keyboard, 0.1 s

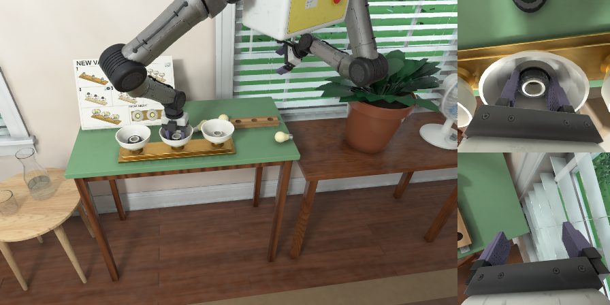R 249 644 1459, -60 67 44, 4 -53 85, 94. L -193 799 1081, 0 100 0, 99 0 -15, 49. Base. Camera 874, 1 63 78, 100 -2 0

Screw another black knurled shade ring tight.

L> z14
